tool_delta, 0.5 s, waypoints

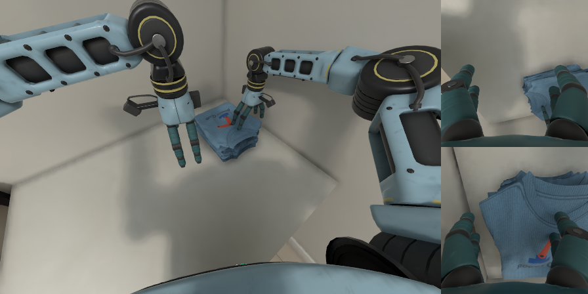R 115 399 480, -4 100 -4, -79 -5 -61, 112, tips 18 -66 132, 19 66 131, -19 66 131, -19 -66 131. L -88 277 253, 0 100 0, -29 0 96, 112, tips 19 66 131, 19 -66 131, -19 -66 131, -19 66 131. Base. Camera 1277, 0 77 63, 100 0 0

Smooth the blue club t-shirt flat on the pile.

R501500517500500500499i500500500m500500500r500500500 L506492499500500502500t500500500i500500500m500500500r500500500
